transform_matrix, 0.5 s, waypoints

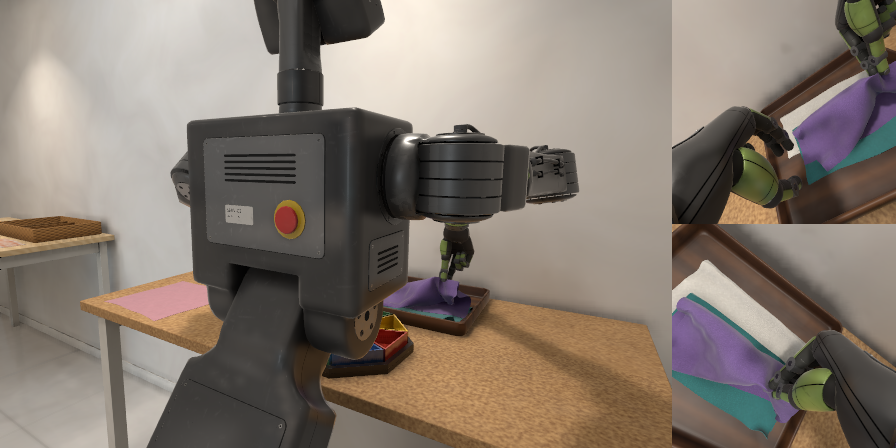R 571 -57 99, -41 6 -91, 91 1 -41, 0, tips 14 42 125, 23 47 125, 7 51 128, -10 43 56, -22 42 51. L 497 117 119, 13 -8 -99, -99 1 -13, 31, tips 15 -23 124, 23 -69 125, 6 -70 125, -10 -40 66, -21 -39 59. Base. Camera -444 -347 386, 84 52 -14, 53 -85 1
right matrix: 0.014 0.912 -0.411 0.571 0.998 0.013 0.063 -0.057 0.063 -0.411 -0.910 0.099; gripper: 0.000; thumb: 0.014 0.042 0.125; index: 0.023 0.047 0.125; middle: 0.007 0.051 0.128; ring: -0.010 0.043 0.056; little: -0.022 0.042 0.051
left matrix: -0.020 -0.992 0.125 0.497 -0.997 0.010 -0.083 0.117 0.081 -0.126 -0.989 0.119; gripper: 0.031; thumb: 0.015 -0.023 0.124; index: 0.023 -0.069 0.125; middle: 0.006 -0.070 0.125; ring: -0.010 -0.040 0.066; little: -0.021 -0.039 0.059
base: 0.000 0.000 0.000

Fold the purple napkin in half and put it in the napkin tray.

right matrix: 0.014 0.912 -0.411 0.571 0.998 0.013 0.063 -0.057 0.063 -0.411 -0.909 0.100; thumb: 0.020 0.082 0.104; index: 0.017 0.029 0.116; middle: 0.004 0.029 0.114; ring: -0.011 0.042 0.056
left matrix: -0.021 -0.993 0.113 0.552 -0.991 0.006 -0.132 0.109 0.131 -0.114 -0.985 0.098; gripper: 0.027; thumb: 0.015 -0.025 0.124; index: 0.023 -0.069 0.126; middle: 0.006 -0.068 0.125; little: -0.021 -0.039 0.060
